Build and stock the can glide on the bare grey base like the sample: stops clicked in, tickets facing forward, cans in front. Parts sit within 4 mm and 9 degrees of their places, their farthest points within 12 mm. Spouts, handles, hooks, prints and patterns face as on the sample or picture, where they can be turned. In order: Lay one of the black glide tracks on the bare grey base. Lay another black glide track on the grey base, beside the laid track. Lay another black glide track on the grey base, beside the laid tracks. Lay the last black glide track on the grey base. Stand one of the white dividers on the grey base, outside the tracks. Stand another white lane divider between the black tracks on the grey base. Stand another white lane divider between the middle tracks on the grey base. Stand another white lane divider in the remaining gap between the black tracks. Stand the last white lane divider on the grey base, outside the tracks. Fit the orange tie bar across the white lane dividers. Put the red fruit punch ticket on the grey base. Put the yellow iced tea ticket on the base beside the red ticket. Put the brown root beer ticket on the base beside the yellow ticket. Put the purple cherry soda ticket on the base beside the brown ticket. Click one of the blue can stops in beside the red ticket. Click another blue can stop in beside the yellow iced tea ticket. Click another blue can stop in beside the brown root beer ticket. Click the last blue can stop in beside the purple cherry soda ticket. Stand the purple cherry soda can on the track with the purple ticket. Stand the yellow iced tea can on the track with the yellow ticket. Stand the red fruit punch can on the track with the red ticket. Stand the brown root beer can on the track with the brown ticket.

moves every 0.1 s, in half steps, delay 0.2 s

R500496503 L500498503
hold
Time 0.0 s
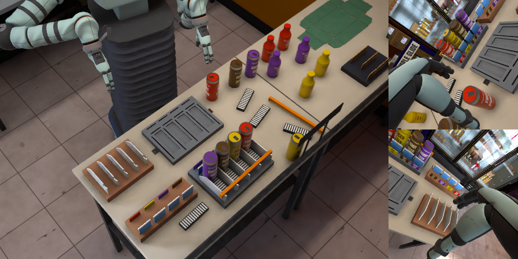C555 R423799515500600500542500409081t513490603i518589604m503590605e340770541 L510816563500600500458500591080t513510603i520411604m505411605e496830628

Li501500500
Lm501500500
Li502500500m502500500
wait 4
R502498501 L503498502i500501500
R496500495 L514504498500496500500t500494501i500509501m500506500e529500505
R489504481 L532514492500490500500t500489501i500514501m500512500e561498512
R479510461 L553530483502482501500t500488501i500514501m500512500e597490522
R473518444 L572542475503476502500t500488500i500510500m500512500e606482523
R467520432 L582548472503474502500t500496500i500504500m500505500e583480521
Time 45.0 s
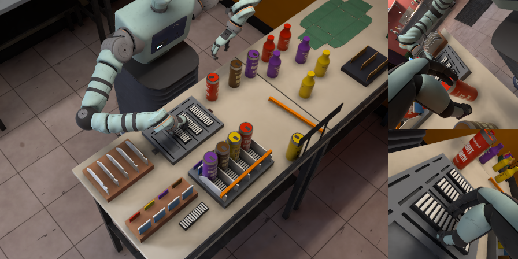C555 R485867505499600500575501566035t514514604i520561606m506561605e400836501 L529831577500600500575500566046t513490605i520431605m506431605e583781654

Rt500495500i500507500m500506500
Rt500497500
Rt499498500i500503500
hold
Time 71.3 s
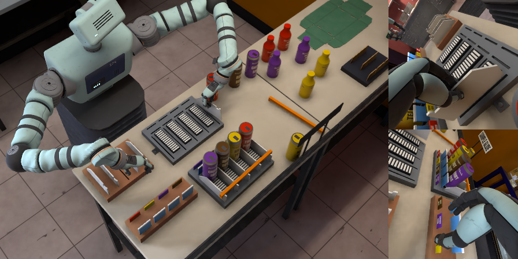C555 R451831439500600500598500517047t513510604i520568605m505569605e359806440 L516852527504600495575500566000t513466604i518454605m504454604e523796614

L500508500502508507500
L499508502
L498506503500500500500
L496506502
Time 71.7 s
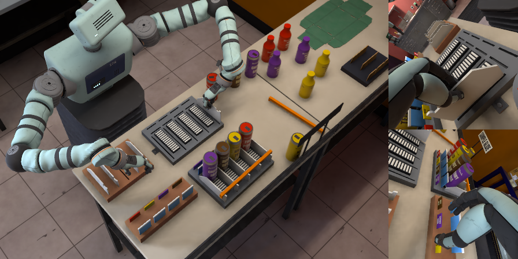C555 R451831439500600501598500517047t513510604i520568605m505569605e359807440 L516854527497600497579504561000t513466604i518454605m504454604e525798611

L495506504503500502500
L496506505508500506500
L496508505511500509500
L496510505513500510500
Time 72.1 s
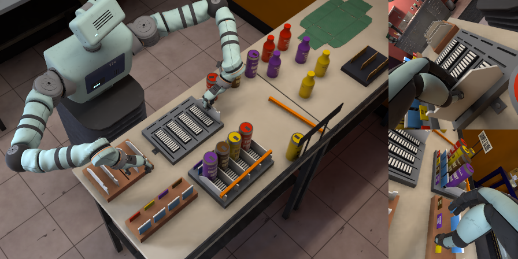C555 R451831439500600500598500517047t513510604i520568605m505569605e359806440 L516855527497600497579504561000t513466604i518454605m504455603e525799611

L495510504511500509500
L495510504
L496510505502500501500
L498510503
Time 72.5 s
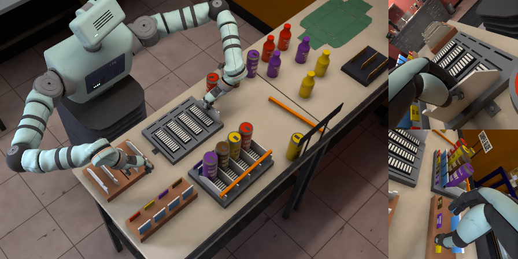C555 R451831439500600501598500517047t513510604i520568605m505569605e359807440 L515857528490599506579504561000t513466604i518454605m504455603e526800608

L499512502502500501500
L499514502
L499514502500500500500
L499514502498500499500
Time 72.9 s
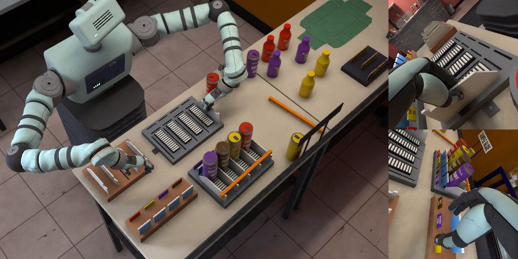C555 R451831439500600501598500517047t513510604i520568605m505569605e359806440 L516859528489599506579505561000t512466604i518454605m504455603e526801607

L498510503498500499500
L498506503
hold
hold
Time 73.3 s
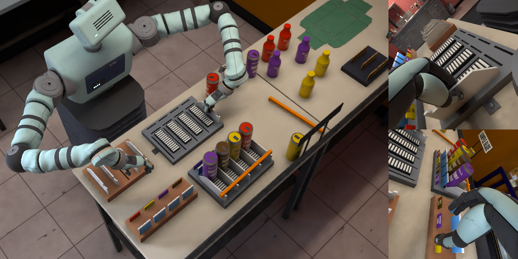C555 R451831439500600500598500517047t513510604i520568605m505569605e359806440 L516861527489599505579505561000t512466604i518454605m504455603e526802606

Lt501491496i500505498m500504498
Lt500498500i500501500m500501500
Lt500501500i500499500m500499500
L496506505t500501500i500498500m500498500
Lt500502500i500497500m500497500
